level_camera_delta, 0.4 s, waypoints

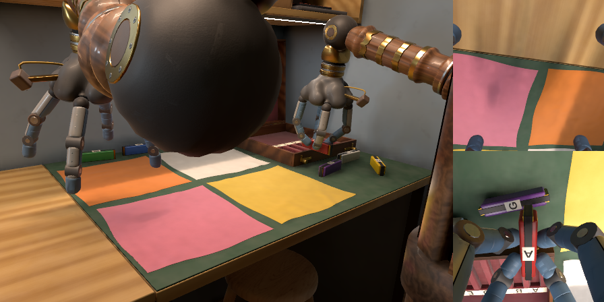R 252 242 950, -7 99 11, -98 -10 19, 28, tips 0 -24 177, 23 1 177, 1 23 177, -23 -1 177. L -233 196 624, -8 99 11, -99 -8 -7, 195, tips 0 110 179, 110 0 179, 0 -110 179, -110 0 179. Base. Camera 324, 1 28 96, 100 -3 0

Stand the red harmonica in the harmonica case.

R457503551500492500485t500507496i491492495m491490495r510508495 L500500500 B500500500
